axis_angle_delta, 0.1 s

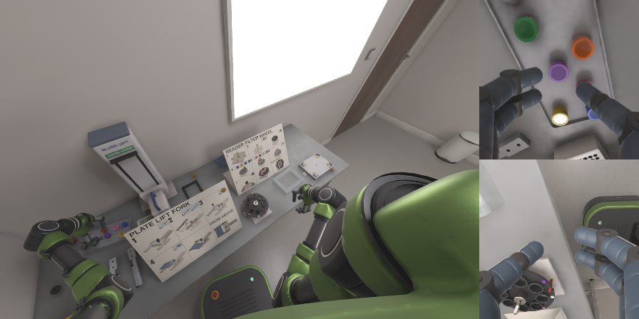R 339 -410 916, 8 9 -99, -100 -4 -9, 30, tips 0 -24 146, 12 23 146, -12 23 146. L 532 535 867, 0 0 -100, 92 -38 0, 32, tips 0 25 146, 12 -24 147, -12 -24 147. Base. Camera 106 -24 1678, 61 -21 -77, -32 -95 0

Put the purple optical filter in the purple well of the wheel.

right position: 0.0 0.0 0.0; gripper: 3.0; thumb: 0.0 0.0 0.0; index: 0.0 0.0 0.0; middle: 0.0 -0.1 0.0
left position: 0.0 -0.1 -2.3; rotation: 0.03 0.12 0.99 4.5; thumb: 0.0 0.0 0.0; index: 0.0 0.0 0.0; middle: 0.0 0.0 0.0
base: 0.0 0.0 0.0
